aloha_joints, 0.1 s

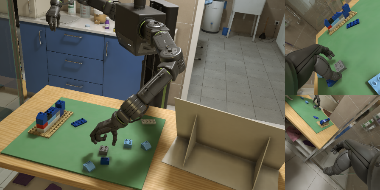R joints 109 77 -92 119 108 -66 -9, 439 -241 267, 0 0 -100, 61 79 0, 53, tips 13 6 104, 20 72 106, 6 72 105, -8 34 55, -18 33 50. L joints 84 76 -106 55 140 -57 -77, 489 565 59, 0 -1 -100, -80 60 0, 54, tips 13 -6 105, 20 -73 106, 5 -72 105, -8 -34 55, -18 -32 50. Torso joints 705. Base. Camera 863 1365 742, -48 -74 -47, -86 50 9
[1.459, 1.322, -1.848, 0.959, 2.451, -0.990, -1.339, 0.67, 0.013, -0.006, 0.105, 0.020, -0.073, 0.106, 0.005, -0.072, 0.105, -0.008, -0.034, 0.055, -0.018, -0.032, 0.050, 1.910, 1.340, -1.610, 2.085, 1.882, -1.144, -0.164, 0.66, 0.013, 0.006, 0.104, 0.020, 0.072, 0.106, 0.006, 0.072, 0.105, -0.008, 0.034, 0.055, -0.018, 0.033, 0.050, 0.705, 0.000, 0.000, 0.000]

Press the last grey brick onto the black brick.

[1.460, 1.321, -1.852, 0.959, 2.451, -0.989, -1.339, 0.67, 0.013, -0.005, 0.105, 0.020, -0.073, 0.106, 0.005, -0.073, 0.105, -0.008, -0.034, 0.055, -0.018, -0.032, 0.049, 1.910, 1.340, -1.610, 2.085, 1.882, -1.144, -0.164, 0.66, 0.013, 0.006, 0.104, 0.020, 0.072, 0.106, 0.006, 0.072, 0.105, -0.008, 0.034, 0.055, -0.017, 0.033, 0.050, 0.705, 0.000, 0.000, 0.000]
